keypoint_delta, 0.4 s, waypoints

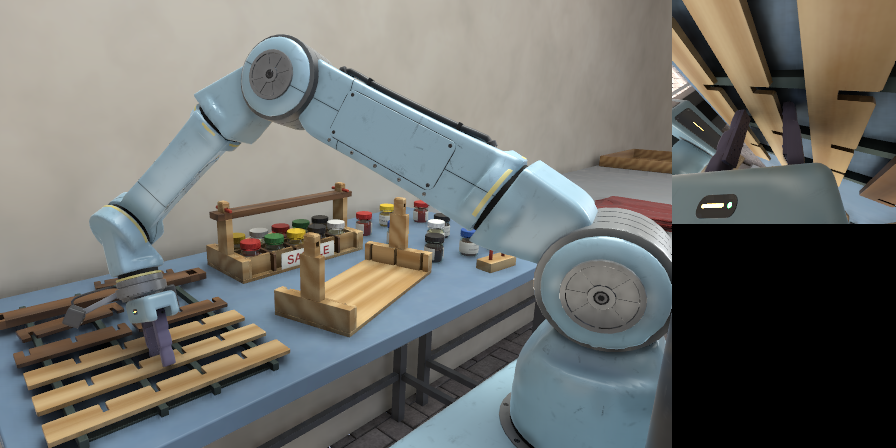R -258 367 627, 25 92 -31, -58 40 71, 41. Base. Camera 383, 0 26 97, 100 0 0

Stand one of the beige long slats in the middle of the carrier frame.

R502504496502500500502500500 B500500500
